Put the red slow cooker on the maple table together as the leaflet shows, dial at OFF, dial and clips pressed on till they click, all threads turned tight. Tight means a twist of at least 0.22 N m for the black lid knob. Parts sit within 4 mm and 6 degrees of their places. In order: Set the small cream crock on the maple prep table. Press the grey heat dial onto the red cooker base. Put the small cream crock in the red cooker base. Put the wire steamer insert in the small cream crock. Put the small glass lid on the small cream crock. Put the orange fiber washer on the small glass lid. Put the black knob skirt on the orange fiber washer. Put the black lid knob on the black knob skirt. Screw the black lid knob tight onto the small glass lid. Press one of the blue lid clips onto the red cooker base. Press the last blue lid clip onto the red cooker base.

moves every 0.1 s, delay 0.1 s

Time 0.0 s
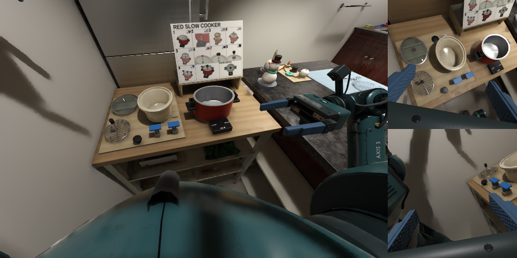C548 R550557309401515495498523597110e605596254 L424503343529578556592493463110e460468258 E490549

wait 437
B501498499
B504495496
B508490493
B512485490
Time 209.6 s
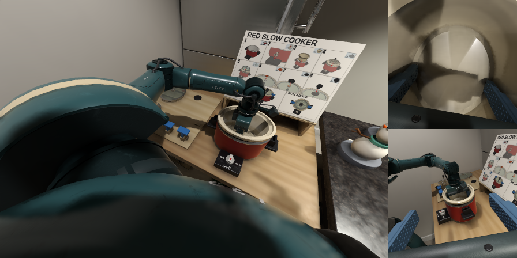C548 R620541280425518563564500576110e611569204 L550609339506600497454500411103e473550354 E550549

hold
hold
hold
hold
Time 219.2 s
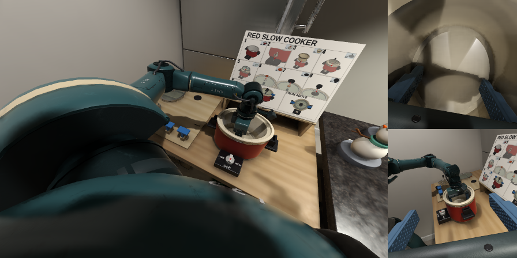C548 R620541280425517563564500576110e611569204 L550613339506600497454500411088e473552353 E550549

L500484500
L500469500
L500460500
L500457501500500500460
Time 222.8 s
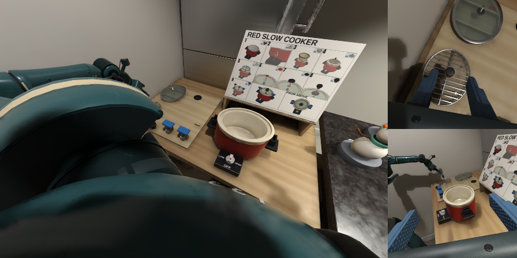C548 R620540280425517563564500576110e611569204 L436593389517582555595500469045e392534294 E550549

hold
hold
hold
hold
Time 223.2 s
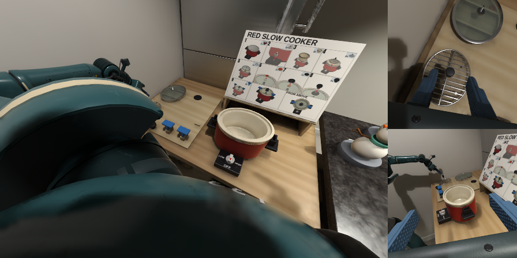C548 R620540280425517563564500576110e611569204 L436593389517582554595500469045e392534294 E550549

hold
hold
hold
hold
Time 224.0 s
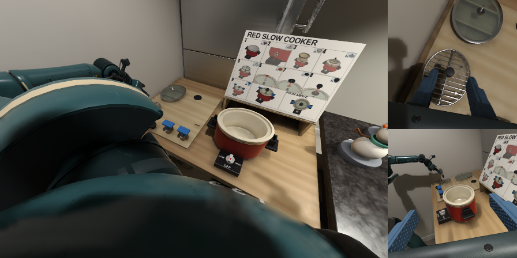C548 R620540280425517563564500576110e611569204 L436593389517582554595500469045e392534294 E550549

hold
hold
hold
hold
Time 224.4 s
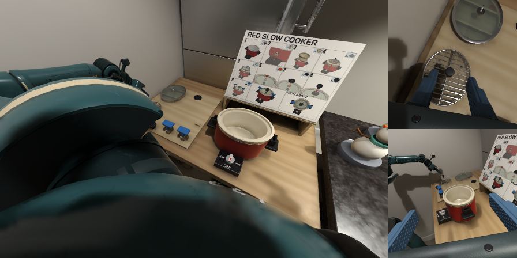C548 R620540280425517563564500576110e611569204 L436593389517582554595500469045e392534294 E550549

hold
hold
hold
hold
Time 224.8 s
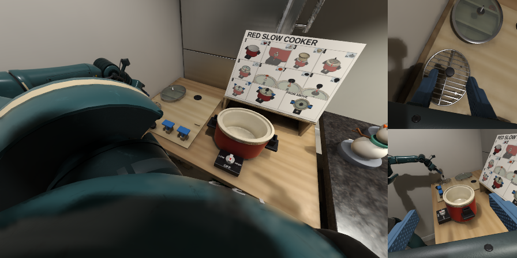C548 R620540280425517563564500576110e611569204 L436593389517582554595500469045e392534294 E550549

hold
hold
hold
hold
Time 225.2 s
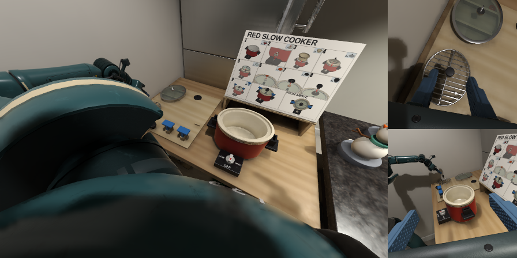C548 R620540280425517563564500576110e611569204 L436593389517582554595500469045e392534294 E550549

hold
hold
hold
hold
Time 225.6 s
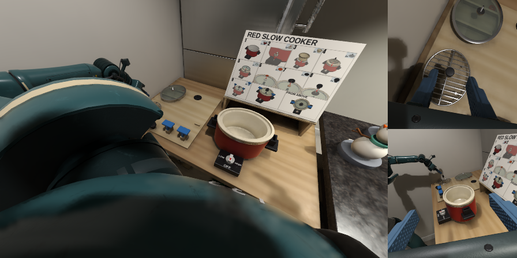C548 R620540280425517563564500576110e611569204 L436593389517582554595500469045e392534294 E550549

hold
hold
hold
hold
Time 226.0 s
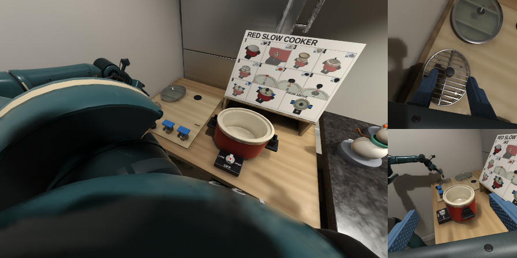C548 R620540280425517563564500576110e611569204 L436593389517582554595500469045e392534294 E550549

hold
hold
hold
hold
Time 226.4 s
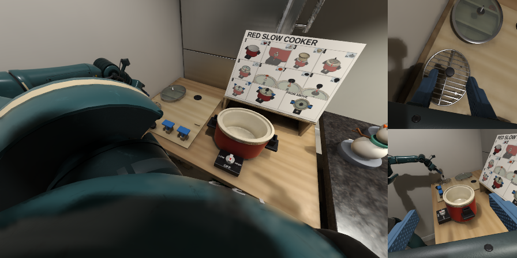C548 R620540280425517563564500576110e611569204 L436593389517582554595500469045e392534294 E550549

hold
hold
hold
hold
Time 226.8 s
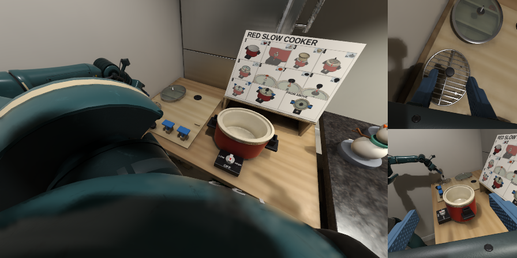C548 R620540280425517563564500576110e611569204 L436593389517582554595500469045e392534294 E550549

hold
hold
hold
hold
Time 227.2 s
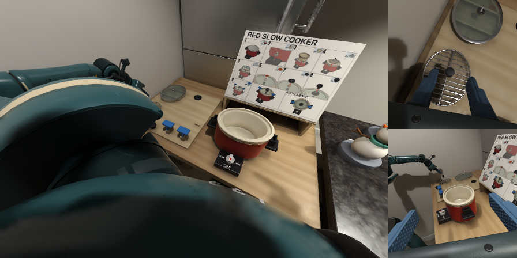C548 R620540280425517563564500576110e611569204 L436593389517582554595500469045e392534294 E550549

hold
hold
hold
hold
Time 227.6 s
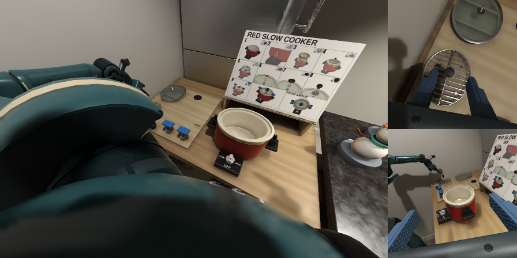C548 R620540280425517563564500576110e611569204 L436593389517582554595500469045e392534294 E550549

hold
hold
hold
hold
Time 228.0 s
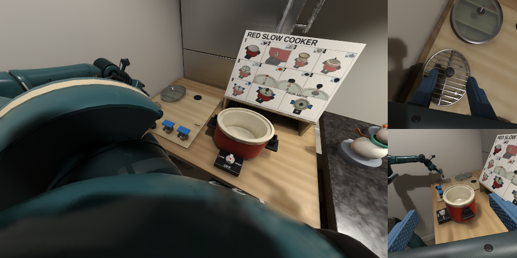C548 R620540280425517563564500576110e611569204 L436593389517582554595500469045e392534294 E550549

hold
hold
hold
hold
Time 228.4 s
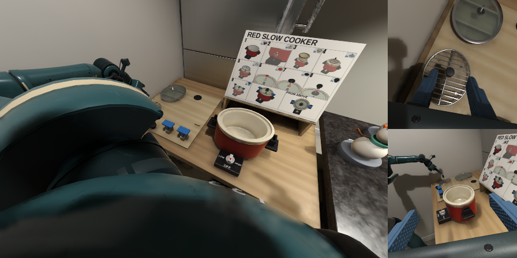C548 R620540280425517563564500576110e611569204 L436593389517582554595500469045e392534294 E550549

hold
hold
hold
hold
